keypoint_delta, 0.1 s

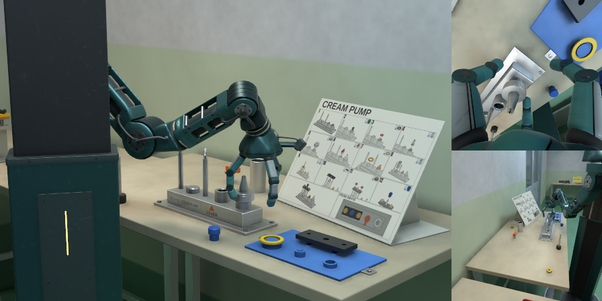R 81 461 1601, 0 100 0, -60 1 -80, 96, tips 0 -54 153, 46 27 152, -54 31 152. Base. Camera 1397, 0 22 98, 100 0 0

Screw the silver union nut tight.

R493500514502501502496501496i501500500m500500500 B500500500
